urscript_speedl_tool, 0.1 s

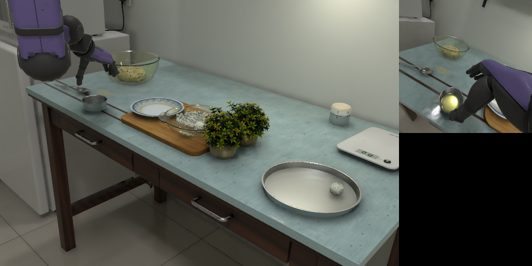R -321 390 1269, -20 93 30, 63 -11 77, 93, tips 15 -10 122, 21 103 119, 4 105 123, -13 105 119, -28 102 98. Base. Camera 1272, 1 42 91, 100 -3 0

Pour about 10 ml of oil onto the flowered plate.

speedl(in_tool([0.000, 0.000, 0.000, 0.00, 0.00, 0.00]), a=5)
rq_move(0)
set_thumb([0.000, 0.000, 0.000])
set_index([0.000, 0.000, 0.000])
set_middle([0.000, 0.000, 0.000])
set_ring([0.000, 0.000, 0.000])
set_little([0.000, 0.000, 0.000])
set_base([0.000, 0.000, 0.00])
